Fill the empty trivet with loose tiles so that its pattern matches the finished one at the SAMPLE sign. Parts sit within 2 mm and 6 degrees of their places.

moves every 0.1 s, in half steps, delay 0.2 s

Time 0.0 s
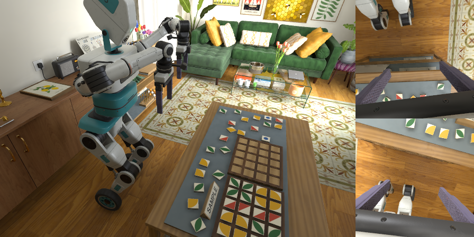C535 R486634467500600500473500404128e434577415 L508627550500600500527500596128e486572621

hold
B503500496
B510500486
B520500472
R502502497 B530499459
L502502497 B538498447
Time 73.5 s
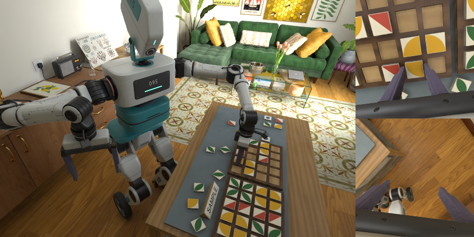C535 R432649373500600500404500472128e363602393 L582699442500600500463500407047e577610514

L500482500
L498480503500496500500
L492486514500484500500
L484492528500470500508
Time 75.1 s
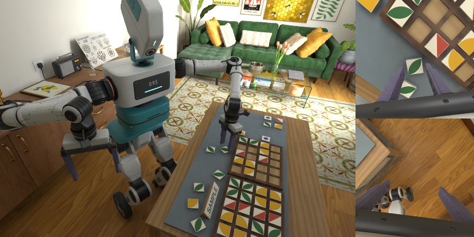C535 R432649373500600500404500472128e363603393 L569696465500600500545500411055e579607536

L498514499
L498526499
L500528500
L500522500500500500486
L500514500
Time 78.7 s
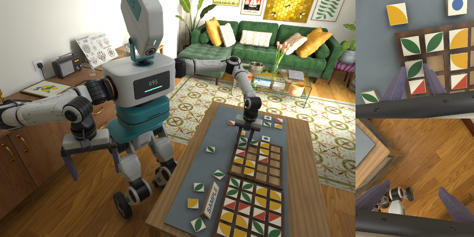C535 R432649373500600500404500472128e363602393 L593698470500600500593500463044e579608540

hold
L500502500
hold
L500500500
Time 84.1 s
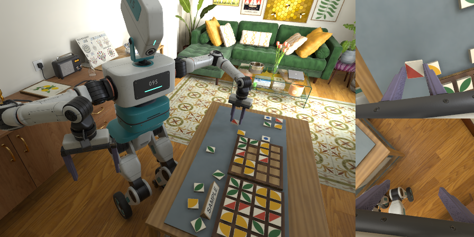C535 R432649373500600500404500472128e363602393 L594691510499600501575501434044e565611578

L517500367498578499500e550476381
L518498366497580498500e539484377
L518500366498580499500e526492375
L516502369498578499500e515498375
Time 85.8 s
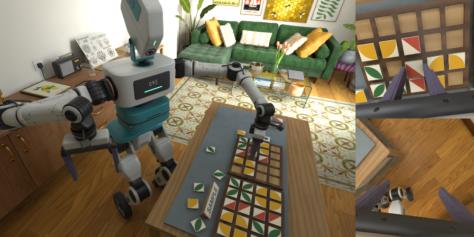C535 R432649373500600500404500472128e363602393 L601695450500600500463500407044e579609520

L501516498
L501514498
L500510500
hold
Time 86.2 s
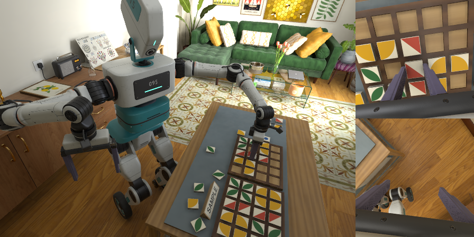C535 R432649373500600500404500472128e363602393 L602699450500600500463500407044e578611519

L500502500
L500500500
hold
L500500500500498500510
L500500500500498500503
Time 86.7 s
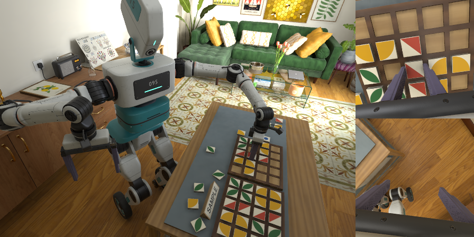C535 R432649373500600500404500472128e363602393 L602699450500600500463500407044e578611519

hold
hold
hold
hold
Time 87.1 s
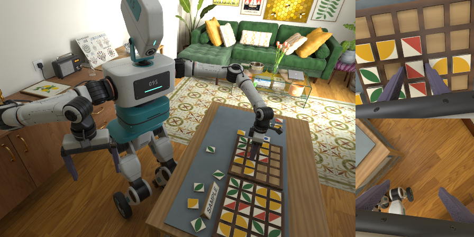C535 R432649373500600500404500472128e363602393 L602699451500600500464500407047e578611519

hold
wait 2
L500488500
L500472500
L500458500
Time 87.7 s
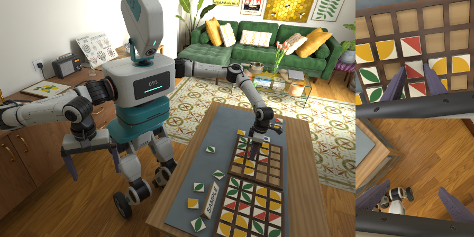C535 R432649373500600500404500472128e363602393 L602698450500600500464500407047e578611519

L500456500
L500464500
L500476500
L500488500
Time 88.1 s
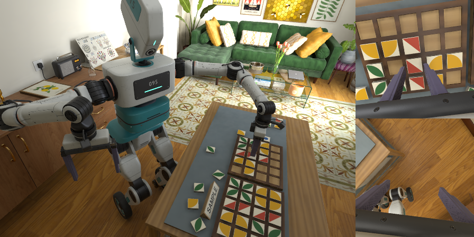C535 R432649373500600500404500472128e363602393 L602689450500600500464500407047e579607520

L500496500
hold
hold
B500500498
B500500492
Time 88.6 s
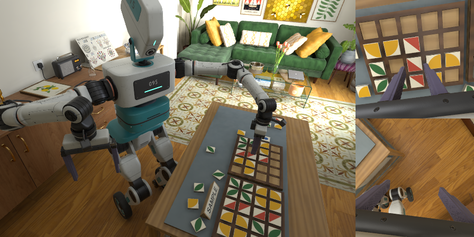C535 R432649373500600500404500472128e363602393 L602688450500600500464500407047e579607521

B500500484
B500500474
B500500466
R497500501 L499500497 B500500458
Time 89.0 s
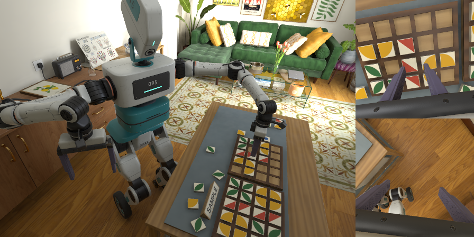C535 R426649373500600500403500477128e358602397 L599688443500600500460500409047e579607515

B500500450
B500500443
L498500499 B500500437
B500500432
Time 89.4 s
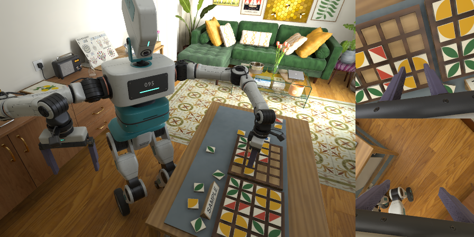C535 R407649378500600500400500491128e343603412 L589688421500600500446500416047e579607495

B500500428
R497500501 B500500424
L500500500500502500500 B500500421
B500500420
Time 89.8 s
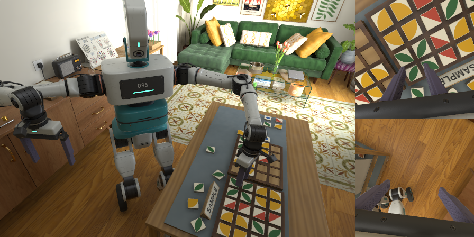C535 R381649390501600500401501513128e326603437 L567688393500600500429500429047e574607466

B500500419
B500500419
R500500500502502501500 B500500420
B500500423
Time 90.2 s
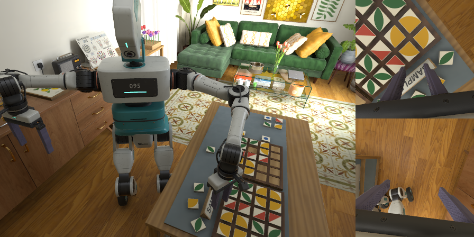C535 R353649413501600500408501540128e314603469 L533688364500600501412500452047e562607436

B500500426
B500500430
B500500434
B500500440
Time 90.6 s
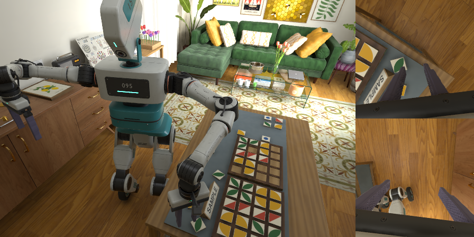C535 R335649436500600500420500560128e310603500 L500688349500600501404500473047e544607412

R501500498 B500500447
B500500455
L502500501 B500500462
B500500470
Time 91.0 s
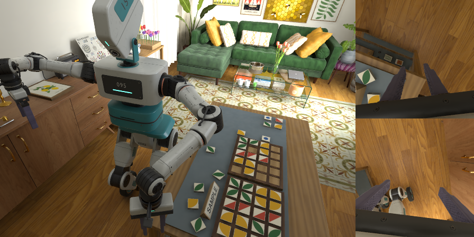C535 R327649453500600500429500571128e311603523 L478688343500600501401500486047e527607398

L503500499 B500500478
R501500498 B500500487
R502500497500498500500 L503500499 B498500496
B488500500
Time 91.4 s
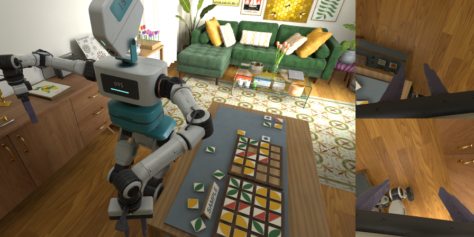C535 R324649461500600500434500575128e313602533 L467688342500600501400500494047e520607393

B472500501
B458500500
R502498505 L500496504497498501500 B452500500
B455500499
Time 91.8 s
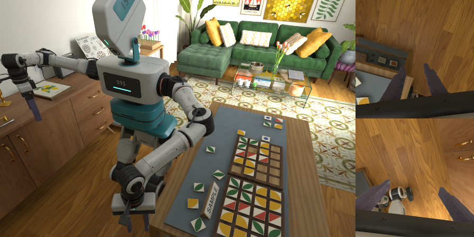C535 R329649473501600500434500575128e317602542 L473688354500600500400500493047e525607402

L501500498500500500500 B465500500
B482500500
hold
hold
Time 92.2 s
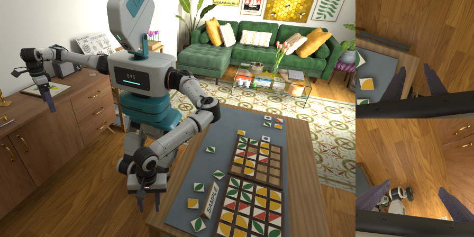C535 R335648486500600500434500575128e323602556 L478687366500600500400500493047e531607417

hold
hold
hold
hold
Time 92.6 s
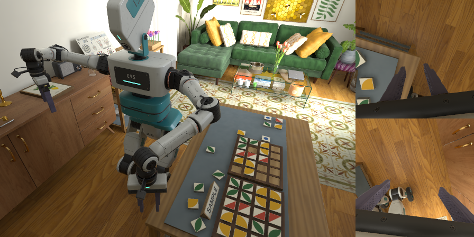C535 R334649484500600500434500575128e323602556 L477688365500600500400500493047e531607416

L508500498500506500508
L523500497500516500500
L552500493500538500500
L580500488500560500500
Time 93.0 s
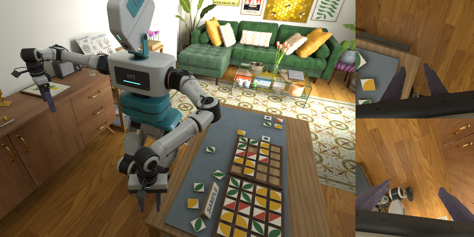C535 R334649484500600500434500575128e323602556 L481688364500600500400500502055e532607417

L601500483500574500500
L610502484500580500500
L613506483500582500500
L608510483500580500500
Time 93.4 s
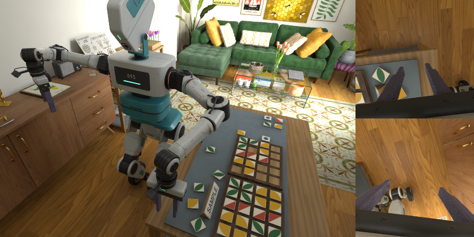C535 R334649484501600500434500575128e323602556 L503688361500600500416500555055e544608421

L594510484498572499500
L576508487498558499500
L551506492501536498500
L525504496501518498500
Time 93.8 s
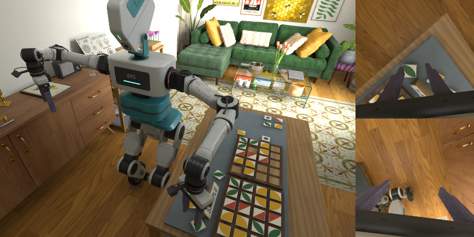C535 R334649484500600500434500575128e323602556 L522690358499600500452500588055e552610426

hold
L503500499498502499500
L500500500
L500500500500500500500
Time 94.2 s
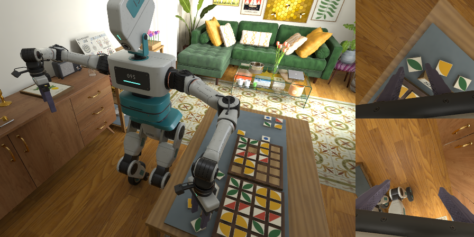C535 R334649484500600500434500575128e323602556 L524691358500600500456500590055e552610426

L498502499
L500508500
L501514503
L501528503
